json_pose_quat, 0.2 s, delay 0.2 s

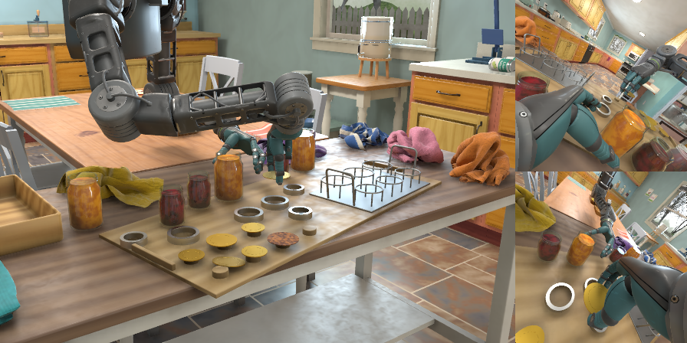R 471 -310 119, 0 2 -100, -26 97 2, 60, tips 15 9 125, 24 84 125, 6 83 125, -10 41 62. L 341 -126 85, -9 -89 -44, -99 11 -1, 95, tips 15 8 124, 21 -102 125, 4 -102 125, -13 -103 122. Base. Camera 607 -1502 496, -14 94 -30, 99 15 1
{"right": {"position": [0.471, -0.310, 0.119], "rotation": [0.001, -0.130, 0.992, 0.009], "gripper": 0.060, "thumb": [0.015, 0.009, 0.125], "index": [0.024, 0.084, 0.125], "middle": [0.006, 0.083, 0.125], "ring": [-0.010, 0.041, 0.062]}, "left": {"position": [0.341, -0.126, 0.085], "rotation": [0.391, 0.564, -0.634, 0.357], "gripper": 0.095, "thumb": [0.015, 0.008, 0.124], "index": [0.021, -0.102, 0.125], "middle": [0.004, -0.102, 0.125], "ring": [-0.013, -0.103, 0.122]}, "base": [0.000, 0.000, 0.000]}

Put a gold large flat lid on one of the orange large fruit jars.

{"right": {"position": [0.388, -0.241, 0.162], "rotation": [-0.004, -0.419, 0.908, 0.011], "gripper": 0.057, "thumb": [0.015, 0.011, 0.125], "index": [0.024, 0.083, 0.125], "middle": [0.006, 0.082, 0.125]}, "left": {"position": [0.342, -0.126, 0.085], "thumb": [0.015, 0.008, 0.125], "index": [0.021, -0.101, 0.125]}}
